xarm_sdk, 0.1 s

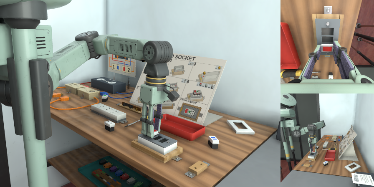R 422 -317 67, 0 1 -100, -92 40 0, 35. Base. Camera -281 -521 384, 91 33 -27, 35 -94 4
arm.set_servo_cartesian([421.9, -316.8, 67.1, 179.8, 0.2, -113.3])
arm.set_gripper_position(249)
base.move(0.0, 0.0, 0.0)

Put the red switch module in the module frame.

arm.set_servo_cartesian([421.9, -316.8, 63.1, 179.8, 0.2, -113.3])
arm.set_gripper_position(209)
base.move(0.0, 0.2, 0.0)
